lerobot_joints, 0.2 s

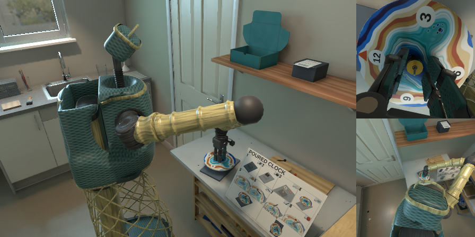R joints 113 30 45 123 -90 -52 -36, 575 -82 86, 1 1 -100, -85 -52 -1, 34. Torso joints 763. Base. Camera 45 -1224 1060, 20 85 -49, 97 -25 -4
{"j1.pos": 113.2, "j2.pos": 30.0, "j3.pos": 45.4, "j4.pos": 123.5, "j5.pos": -89.9, "j6.pos": -52.2, "j7.pos": -35.8, "grip.pos": 31, "t1.pos": 762.6, "forward.pos": 0.0, "left.pos": 0.0, "turn_left.pos": 0.0}

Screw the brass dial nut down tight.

{"j1.pos": 112.9, "j2.pos": 30.1, "j3.pos": 45.5, "j4.pos": 123.4, "j5.pos": -90.3, "j6.pos": -52.1, "j7.pos": -61.0, "grip.pos": 31, "t1.pos": 764.4, "forward.pos": 0.0, "left.pos": 0.0, "turn_left.pos": 0.0}
